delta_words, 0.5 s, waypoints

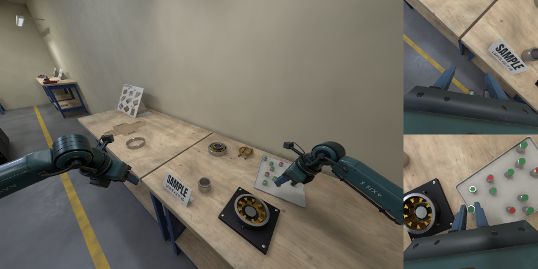R 317 432 384, -26 91 32, 77 0 63, 19. L -266 366 329, 8 90 43, 99 -1 -16, 68. Base. Head -1 29. Camera 515, 0 49 87, 100 0 0

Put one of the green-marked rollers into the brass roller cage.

R left 60 up 7 near 54 ccw 33 close 4 L right 0 B500500500
